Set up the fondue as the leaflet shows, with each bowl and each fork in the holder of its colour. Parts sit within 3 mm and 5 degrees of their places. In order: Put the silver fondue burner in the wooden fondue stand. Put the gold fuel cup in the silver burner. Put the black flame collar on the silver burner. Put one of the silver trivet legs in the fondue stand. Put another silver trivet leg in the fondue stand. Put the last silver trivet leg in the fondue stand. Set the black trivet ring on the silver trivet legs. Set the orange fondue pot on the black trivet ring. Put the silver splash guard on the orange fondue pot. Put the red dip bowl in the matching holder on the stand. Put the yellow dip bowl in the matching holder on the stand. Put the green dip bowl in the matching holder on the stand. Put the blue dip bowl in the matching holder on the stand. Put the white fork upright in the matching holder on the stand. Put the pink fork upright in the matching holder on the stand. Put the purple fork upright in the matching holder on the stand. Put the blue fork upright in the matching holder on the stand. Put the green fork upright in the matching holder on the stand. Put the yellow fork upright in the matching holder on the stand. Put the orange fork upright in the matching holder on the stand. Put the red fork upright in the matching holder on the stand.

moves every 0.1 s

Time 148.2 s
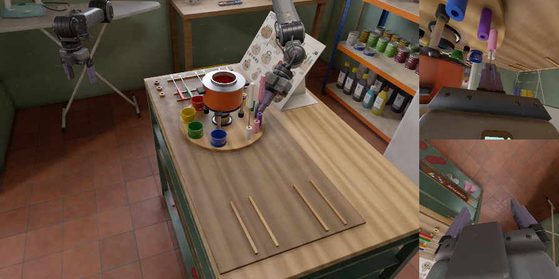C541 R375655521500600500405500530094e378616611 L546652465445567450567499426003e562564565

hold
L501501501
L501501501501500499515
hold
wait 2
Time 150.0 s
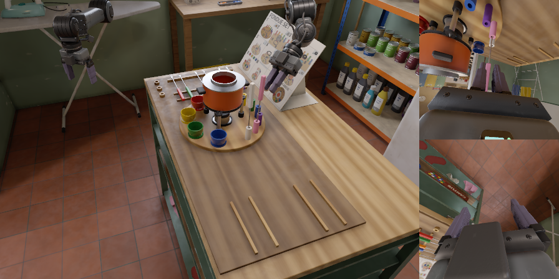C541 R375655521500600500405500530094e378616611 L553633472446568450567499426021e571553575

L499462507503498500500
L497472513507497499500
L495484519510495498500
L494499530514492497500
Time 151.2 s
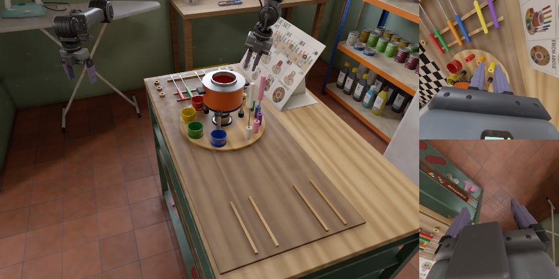C541 R375655521500600500405500530094e378616610 L542643526476597506595524480023e577545586

L486525558527485494500
L486524557527485494500
L486523557526486494500
L486523557526486494500e491512484
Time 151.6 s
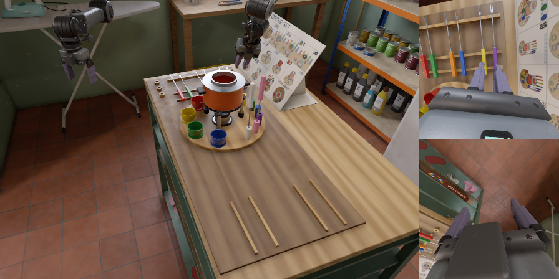C541 R375655521500600500405500530094e378616610 L535654551480590539598517511023e574550580

L486522555525486494500
L488517546521488494500
L490515539518490495500
L493513527513493497500
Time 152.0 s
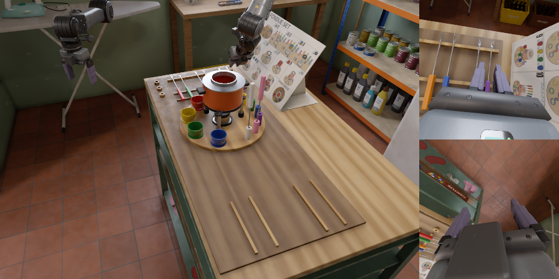C541 R375655521500600500405500530094e378616610 L531662571478576562595502531023e570556574

L496511515508496499500
L498510507
L500510502501499500500
L500506500
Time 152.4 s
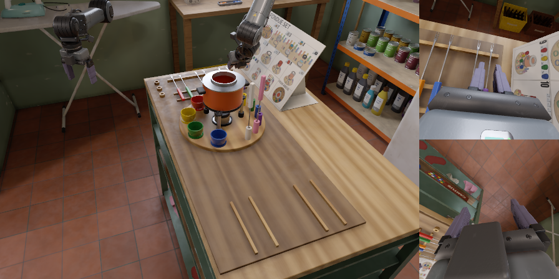C541 R375655521500600500405500530094e378616610 L530666573477573565594500534023e568560572

hold
hold
L502511500
L503521500
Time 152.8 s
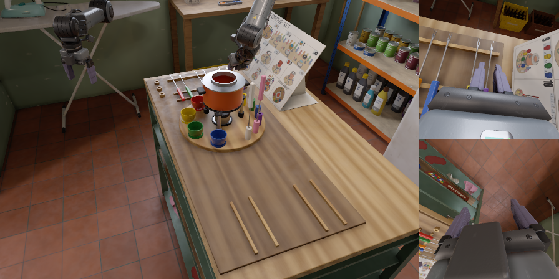C541 R375655521500600500405500530094e378616611 L530669573477573565594500534023e567561571

L501524501
L501521500
L501513500
hold
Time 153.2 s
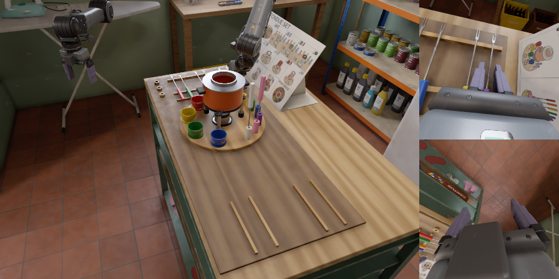C541 R375655521500600500405500530094e378616611 L531677573477573565594500534023e564566569

hold
L500500500499500500478
L500500500
hold
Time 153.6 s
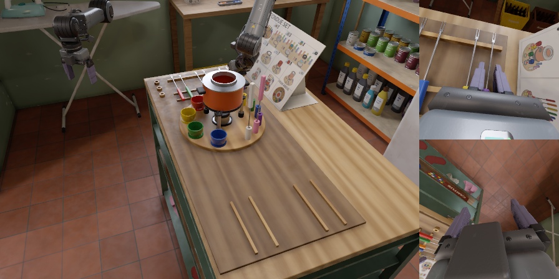C541 R375655521500600500405500530094e378616611 L531676573477573564594500534023e564566569

hold
hold
hold
hold
hold
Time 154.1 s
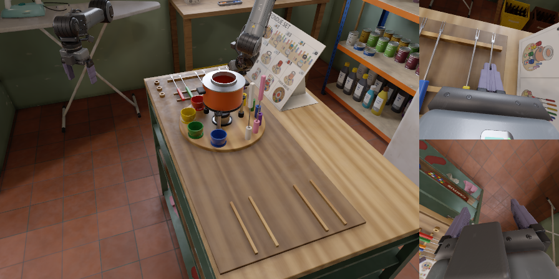C541 R375655521500600500405500530094e378616611 L531676573477573564594500534003e564565569

L500491500
L500482499
L502481493497501500500
L503485484493503500500
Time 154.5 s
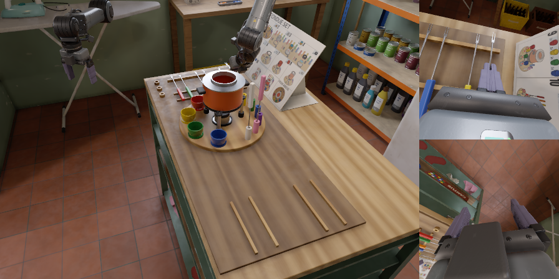C541 R375655521500600500405500530094e378616610 L531671572477574563594501533003e567562571

L505485473488505500500
L508483462483507501500
L511480452478509501500
L512478446474510501500
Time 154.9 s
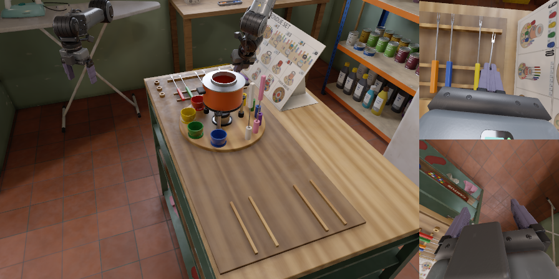C541 R375655521500600500405500530094e378616610 L534663556482588544597509522003e571554576

L511476442472510502500
L511475442472510502500
L511474442473510501500
L511473441473510501500
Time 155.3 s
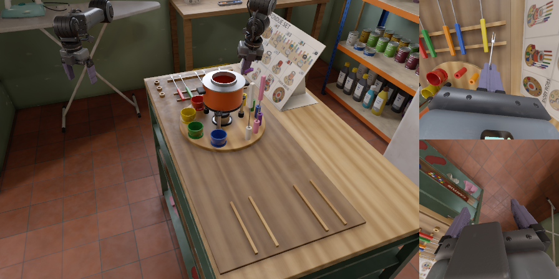C541 R375655521500600500405500530094e379616611 L539652531484598507599516501003e576547584

L511473441472511501500
L511474441472511502500
L510477442472510502500
L510479442472510502500
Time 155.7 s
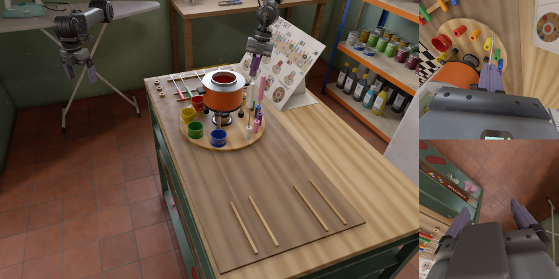C541 R375655521500600500405500530094e378616611 L544641505480593470597514479003e578543590

L509483444473510501500
L509487448475509501500
L507492456478508501500
L505495466483507501500
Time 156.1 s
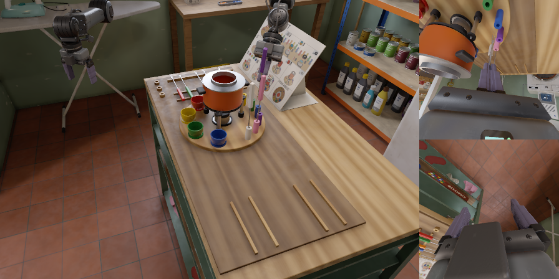C541 R375655521500600500405500530094e378616611 L548635484473578444593505463003e578544588

L503500479489504501500
L502504489494502501500
L501507496497501501500
L500508499
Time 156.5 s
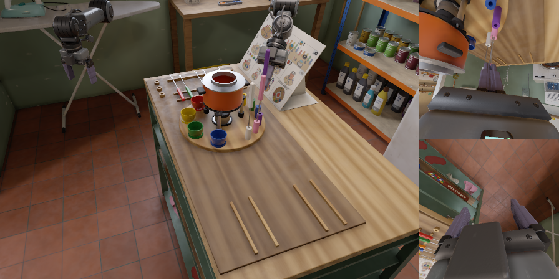C541 R375655521500600500405500530094e378616611 L549635476469568434590500457003e577547586

L500506500
L500504500
L500503500
hold
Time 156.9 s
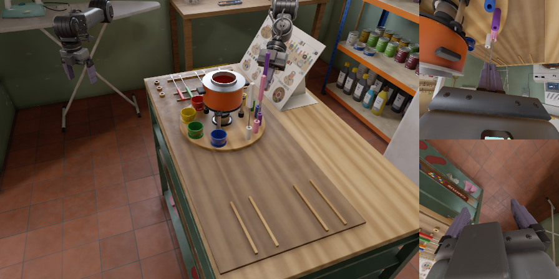C541 R375655521500600500405500530094e378616611 L549637475469568434590500457003e576547585

hold
hold
L501504501
L501507502
L501508502
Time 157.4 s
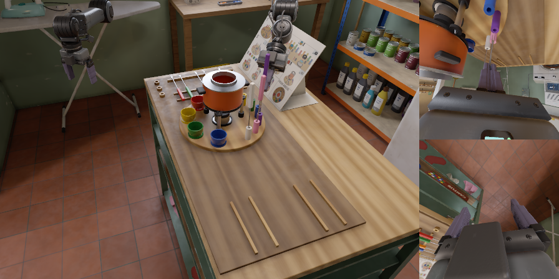C541 R375655521500600500405500530094e378616610 L549639476468568434590501457003e576548585

L501507500
hold
L500501500
hold
hold
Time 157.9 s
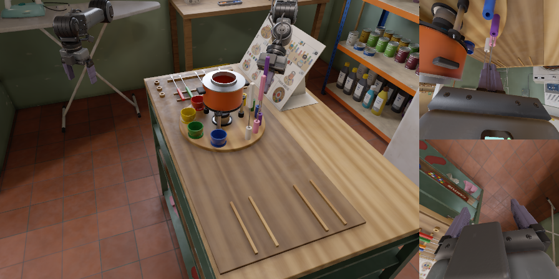C541 R375655521500600500405500530094e378616610 L550641476469568434590500457003e576549584

L500507500
L500515500499500500500
L499519501
L500519502
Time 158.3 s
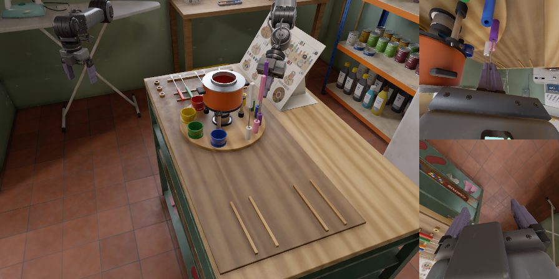C541 R375655521500600500405500530094e378616611 L549646476468568434590500457003e575551582

L501515502499500500500
L501511501
L501508502
L501506502
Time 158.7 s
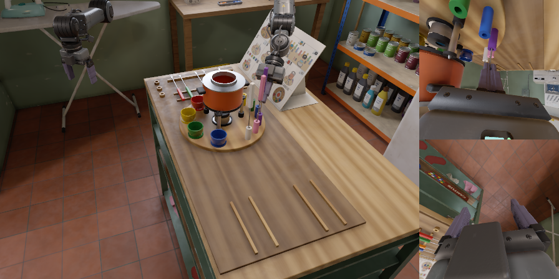C541 R375655521500600500405500530094e378616611 L550651477468567433590500457003e574553580

L501504502
hold
hold
L500501502501500499516
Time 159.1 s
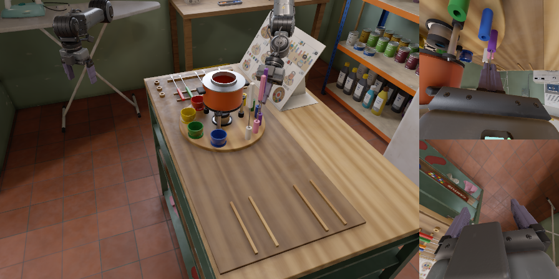C541 R375655521500600500405500530094e378616611 L550652477468567432590500457003e574554580

hold
L500501502501500500500
hold
hold
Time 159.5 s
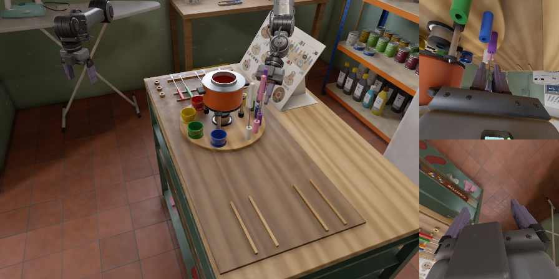C541 R375655521500600500405500530094e378616611 L550653477469567433590500457019e574554580

hold
hold
L503493506
L507485513
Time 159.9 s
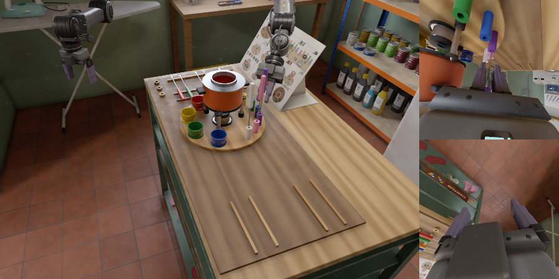C541 R375655521500600500405500530094e378616611 L551650479469567433590500457019e574553581

L509477517
L508471517
L505462512
L503455506
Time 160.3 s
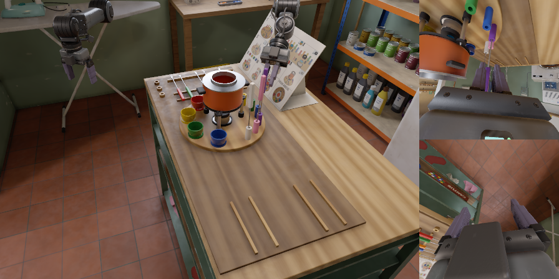C541 R375655521500600500405500530094e379616610 L554636485469567433591499458019e579543591

L501451502
L500451500
L499454499
L500459499e502491514
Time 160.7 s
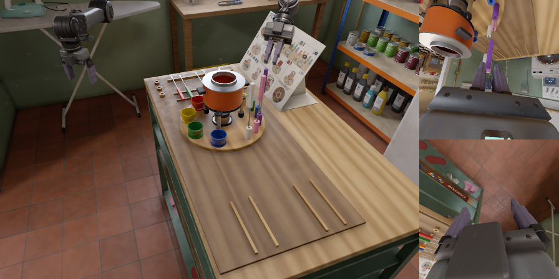C541 R375655521500600500405500530094e378616610 L554615486469567433590499457019e581535600

L500468499e502496512
L500478500
L500489500
hold
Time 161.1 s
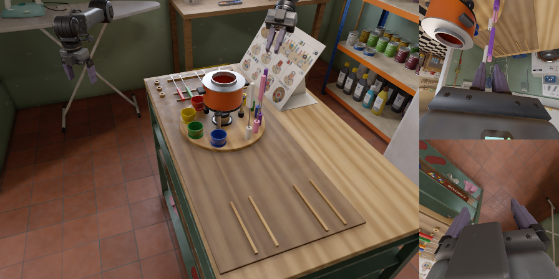C541 R375655521500600500405500530094e378616610 L554607486469567433590500457019e581534604

hold
hold
B503497500
B510486500
L498500499 B518473500
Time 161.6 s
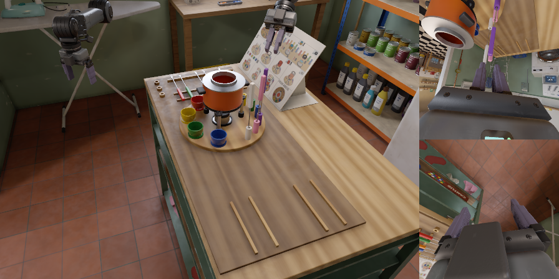C541 R374655521500600500405500530094e376616610 L553607485469567433590499457019e578534603

B524465500
B525464499
B520472500
B510485500
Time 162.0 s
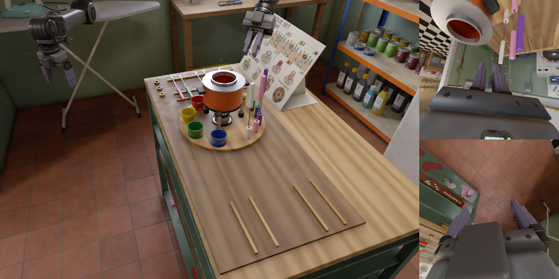C541 R354654515500600500405500530094e359616604 L533607479468567433590500457019e562534597

hold
hold
hold
hold
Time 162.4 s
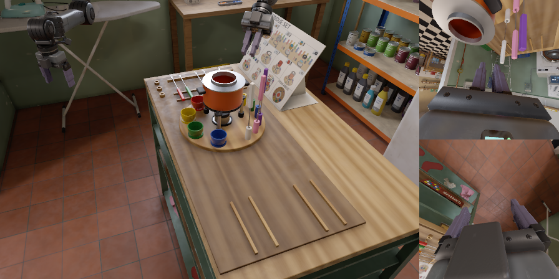C541 R355655515500600500405500530094e358616604 L533607479469567433590500457019e561534597

hold
hold
L497507509505498500504
L493515520511496499500
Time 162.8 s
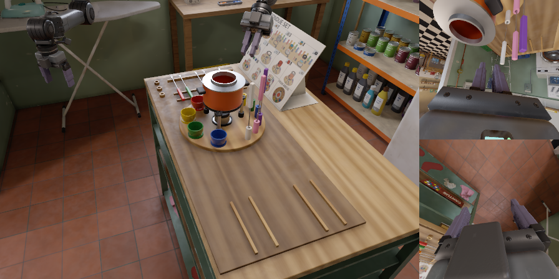C541 R354655515500600500405500530094e358616604 L533608481469569435591501458019e561533597

L489523531517494499500
L486530540523491499500
L483535546527490499500
L481537551529489499500
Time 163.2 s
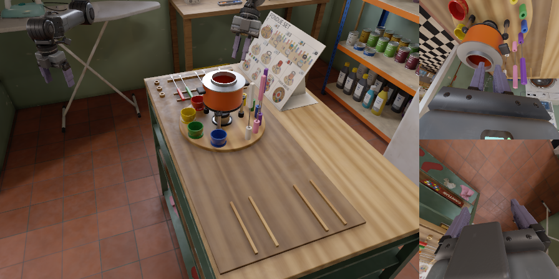C541 R354655515500600500405500530094e358616604 L527620497477587457595511472023e560533595

L481537553529489498500
L481536554530489498500
L480536555530489499500
L479535554530489499500
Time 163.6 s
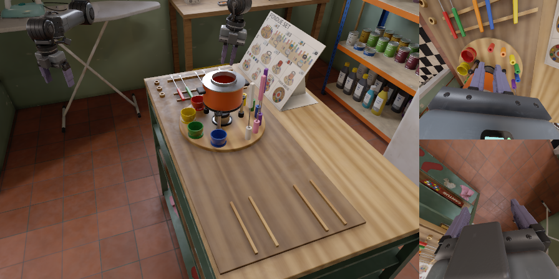C541 R354655515500600500405500530094e358616604 L518636521483598495598516495023e558539586

L479535554530489499500
L479534554530489499500
L479533554530489498500
L480531552529489498500
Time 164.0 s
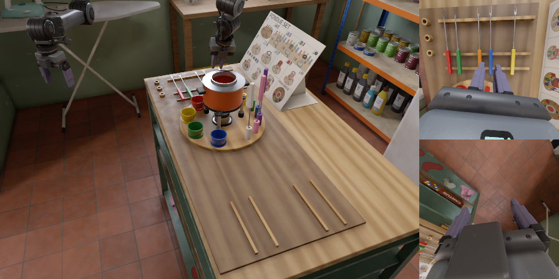C541 R354655515500600500405500530094e358616604 L511649541483594531598513515023e553551574

L481527547526490499500
L484523539522492499500
L489518528516495499500e487518486
L493515517510497500500e490509489
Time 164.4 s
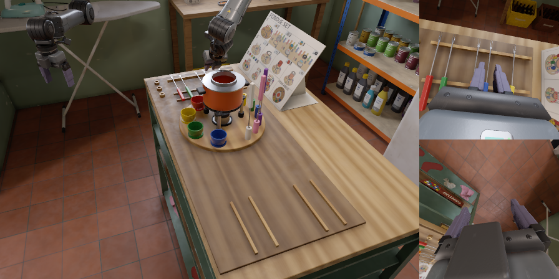C541 R354655515500600500405500530094e358616604 L502662562478575562595501532023e547562567

L497512507504498500500
L499510502
L500506500500500500500
hold
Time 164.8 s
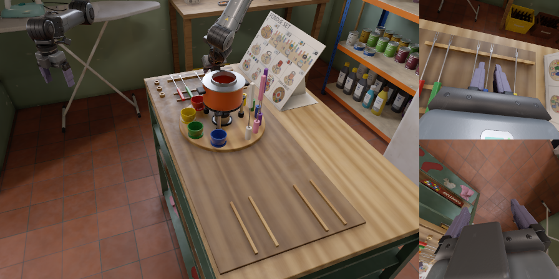C541 R354655515500600500405500530094e358616604 L501666564477573565594500534023e545565564

hold
hold
L501507499
L502514499
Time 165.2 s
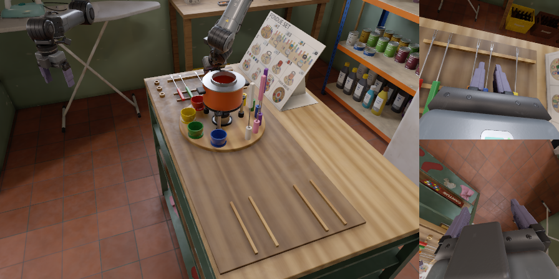C541 R354655515500600500405500530094e358616604 L502668563477573564594500534023e545565564

L502517500
L502518500
L501516500
L500513500
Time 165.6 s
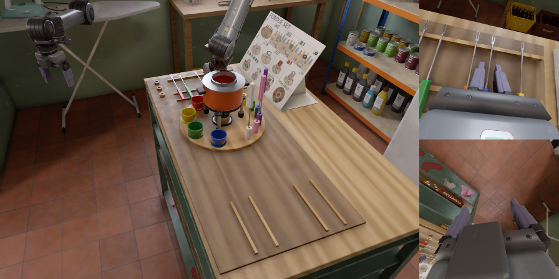C541 R354655515500600500405500530094e358616604 L502675563477573564594500534023e542570563

L500508500
hold
hold
L501499500500500500478
hold
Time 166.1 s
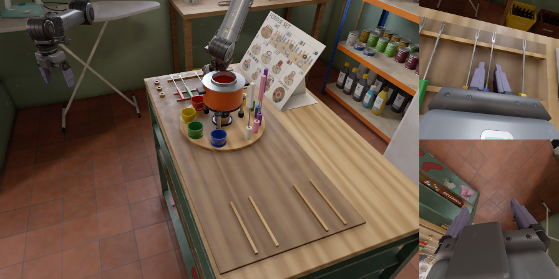C541 R354655515500600500405500530094e358616604 L503676563477573564594500534023e541571562

L500500500
hold
hold
hold
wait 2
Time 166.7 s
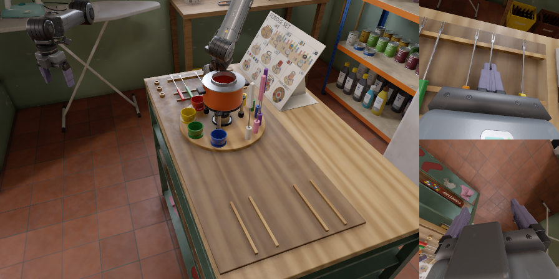C541 R354655515500600500405500530094e358616604 L503676563477573564594500534003e541571562

L500490500
L500481499499500500500
L505478492496501499500
L510479485491502499500
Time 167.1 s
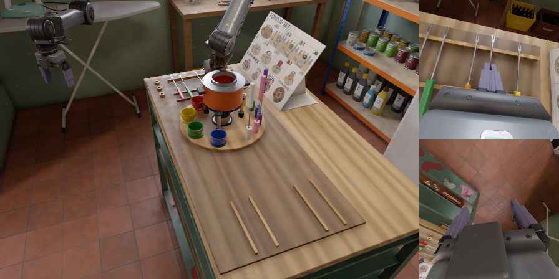C541 R354655515500600500405500530094e358616604 L503670562478575563594500533003e544566564

L517478473484503498500
L524477464478504497500
L529475456474505496500
L531475451472506496500
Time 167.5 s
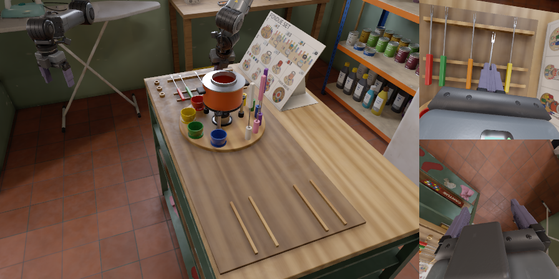C541 R354655515500600500405500530094e358616604 L513660547485591537596505526003e553553573

L532475450471506496500
L532475450470506496500
L532474450470506495500
L531474450470505495500e509479530
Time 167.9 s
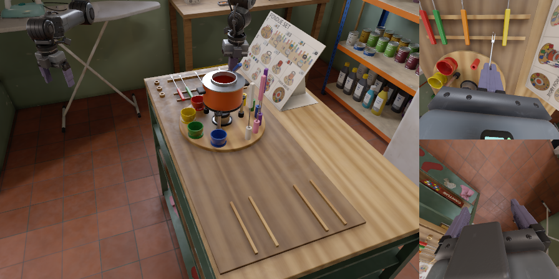C541 R354655515500600500405500530094e358616604 L527648525493600495599508514003e558540585

L530474450470505496500
L530476450470506496500
L530480453471506496500
L527484456473505496500
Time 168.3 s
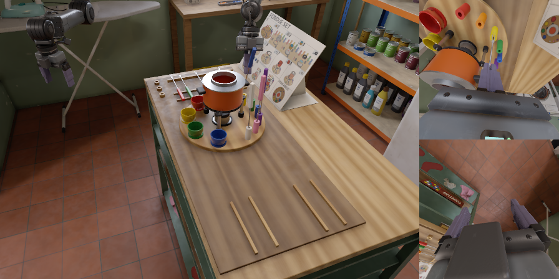C541 R354655515500600500405500530094e358615604 L540638503497588453600505503003e560534596

L524489462476505497500
L520493468480504497500
L514498479486503498500
L507503488492502499500
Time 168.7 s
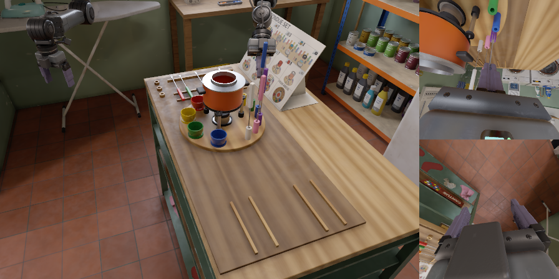C541 R354655515500600500405500530094e358615604 L549634489497571430600501496003e561535595

L503507495
L501509499499500500500
L500507500
L499505500
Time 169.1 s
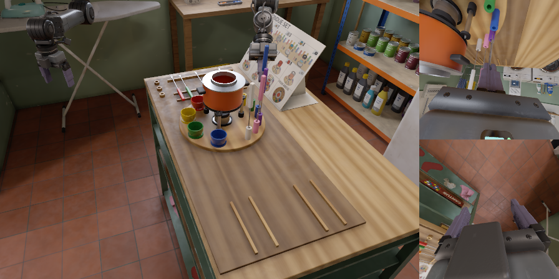C541 R354655515500600500405500530094e358615604 L550637488496569427600500495003e560537593

hold
L500501500
hold
hold
L500503500
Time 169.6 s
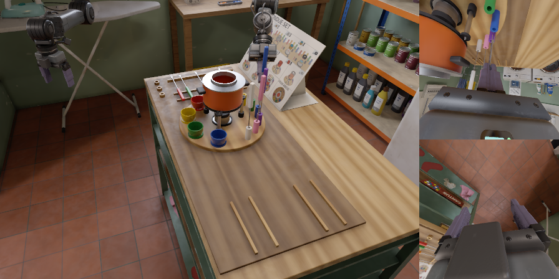C541 R354655515500600500405500530094e358615604 L550637488496569428600500495003e560537593

L499507499
L499508499
L500507500
L500504500
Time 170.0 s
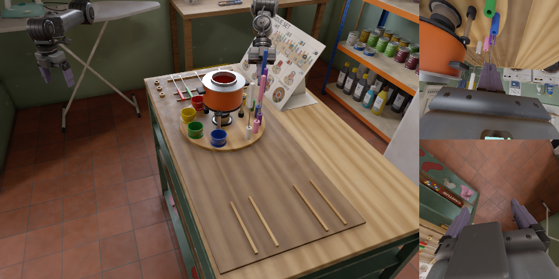C541 R354655515500600500405500530094e358615604 L550640488496569428600500495003e560538591

hold
L500500500
hold
L500501500
L500507501
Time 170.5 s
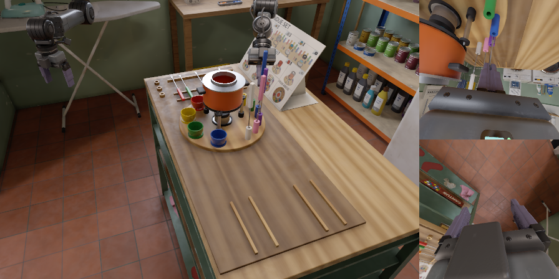C541 R354655515500600500405500530094e358615604 L550641488496569428600500495003e560539591

L500514501499500500500
L500519501498500499500
L499519501
L499515502
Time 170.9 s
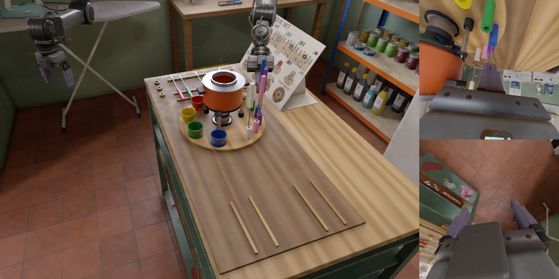C541 R354655515500600500405500530094e358615604 L549649488497568426600499495003e559542587

L500511502
L500508502
L500506502
L501504502
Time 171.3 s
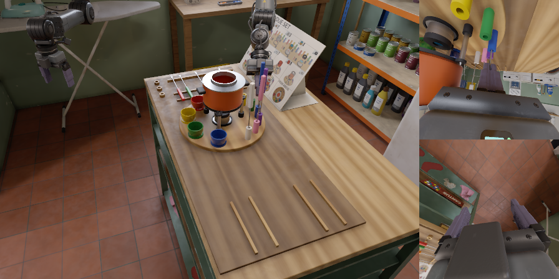C541 R354655515500600500405500530094e358615604 L549652489497567426600499495003e558544585

hold
hold
L500502502500500500515
hold
hold
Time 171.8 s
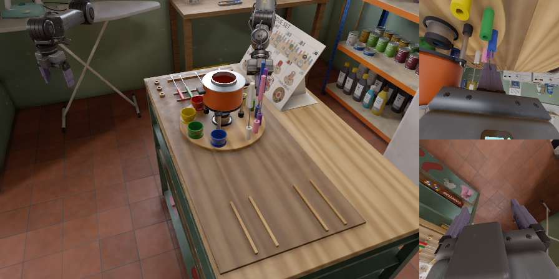C541 R354655515500600500405500530094e358615604 L550652489497567426600500495009e558544585

hold
hold
hold
hold
